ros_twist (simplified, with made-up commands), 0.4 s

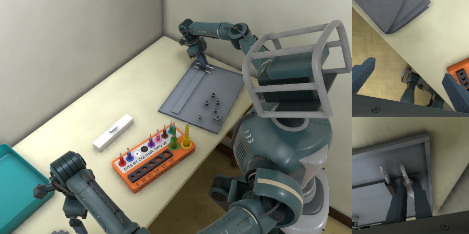R 384 -592 33, -50 8 -86, -17 -99 0, 13. L 490 351 251, 0 0 -100, 26 -97 0, 110. Base. Camera 161 638 1060, 19 -63 -76, -96 -29 1

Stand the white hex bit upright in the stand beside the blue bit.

right_twist: {linear: {x: 0.020, y: 0.111, z: 0.102}, angular: {x: -0.04, y: -0.22, z: 0.00}}
right_gripper: {position: 0.001}
left_twist: {linear: {x: 0.000, y: 0.000, z: 0.000}, angular: {x: 0.00, y: 0.00, z: 0.00}}
left_gripper: {position: 0.110}
cmd_vel: {linear: {x: 0.000, y: 0.000}, angular: {z: 0.000}}
